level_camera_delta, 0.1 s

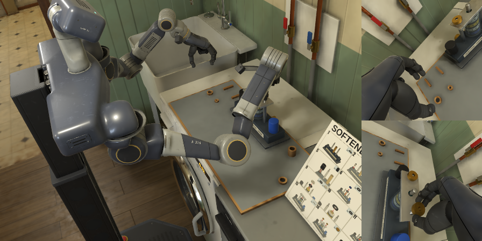R 191 795 1045, 0 100 -1, 9 1 100, 23, tips 15 28 124, 24 66 125, 7 66 125, -10 43 56, -22 42 51. L -22 774 1279, 0 100 0, -99 0 -12, 60, tips 15 -9 124, 24 -84 125, 7 -85 126, -10 -40 66, -21 -40 59. Base. Camera 1839, -9 64 76, 99 15 0

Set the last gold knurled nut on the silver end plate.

R501501499500500499485t501509498i499495499m500495498r500500500l500500500 L500500499500500500501t500500500i500500500m500501500r500500500l499500500 B500500500
